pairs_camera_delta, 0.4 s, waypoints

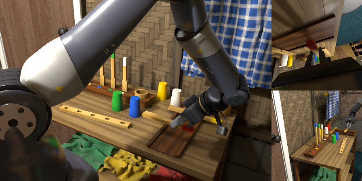R 131 104 741, -56 48 68, -59 35 -73, 16. Base. Camera 466, 2 -92 -40

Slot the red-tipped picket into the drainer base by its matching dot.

position x=-110 y=-91 z=+59 rotation rx=+4.3 ry=-6.1 rz=-25.2 grip=-8 | base forward=+0 left=+0 turn_left=+0.0
